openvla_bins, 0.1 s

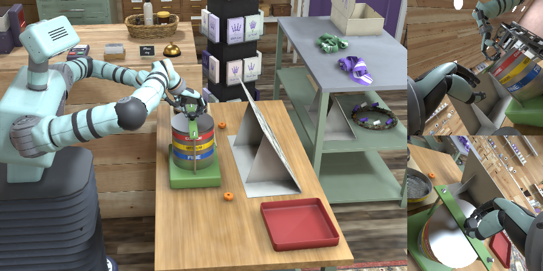R -41 -76 1767, 1 86 51, 94 -18 28, 24, tips 13 22 104, 18 58 105, 3 58 105. L -107 -128 1962, 60 78 -20, -41 51 76, 22, tips 13 -22 104, 18 -57 105, 3 -56 105. Base. Camera 1847, -1 -86 -51

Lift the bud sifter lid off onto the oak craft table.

128 123 125 128 128 128 28 129 130 127 128 127 128 128 128 128 128 128 128 128 128 128 69 128 128 128 128 128 128 128 128 128 128 128 128
